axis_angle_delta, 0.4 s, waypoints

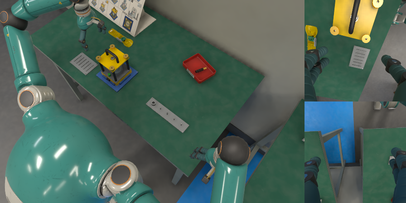R 322 -427 203, 1 1 -100, 0 100 1, 126, tips 0 -75 146, 12 74 147, -12 74 147. L 445 282 235, 1 0 -100, -98 -18 -1, 99, tips 0 58 145, 12 -58 147, -12 -58 147. Base. Camera 98 -376 968, 33 31 -89, 65 -76 -2

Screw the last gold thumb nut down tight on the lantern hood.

right position: 0.0 0.0 0.0; rotation: -1.00 0.06 -0.03 0.1; index: 0.0 0.0 0.0
left position: -4.0 7.4 0.0; rotation: 0.54 0.84 0.08 0.4; gripper: 10.0; thumb: 0.0 0.1 0.1; index: 0.0 0.0 0.0; middle: 0.0 0.0 0.0
base: 0.0 0.0 0.0
